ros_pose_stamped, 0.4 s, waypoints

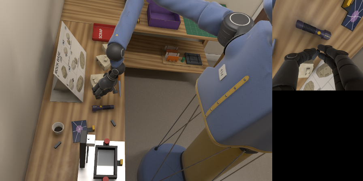R 642 -262 82, 29 -1 -96, 86 44 26, 3, tips 0 -15 177, 15 9 177, -15 12 179. Base. Camera 722 578 1290, -20 -58 -79, -98 9 18
pose: {position: {x: 0.6418, y: -0.2616, z: 0.0816}, orientation: {x: 0.525, y: 0.838, z: 0.075, w: 0.126}}
gripper: {position: 0.0028}
thumb: {thumb_x: 0.0000, thumb_y: -0.0148, thumb_z: 0.1766}
index: {index_x: 0.0152, index_y: 0.0088, index_z: 0.1772}
middle: {middle_x: -0.0152, middle_y: 0.0122, middle_z: 0.1788}
base: {forward: 0.0000, left: 0.0000, turn_left: 0.000}

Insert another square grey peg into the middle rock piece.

pose: {position: {x: 0.5817, y: -0.2916, z: 0.0494}, orientation: {x: 0.427, y: 0.903, z: 0.010, w: 0.035}}
gripper: {position: 0.0000}
thumb: {thumb_x: 0.0000, thumb_y: -0.0123, thumb_z: 0.1758}
index: {index_x: 0.0152, index_y: 0.0085, index_z: 0.1770}
middle: {middle_x: -0.0152, middle_y: 0.0082, middle_z: 0.1775}
base: {forward: -0.0007, left: 0.0004, turn_left: 0.000}
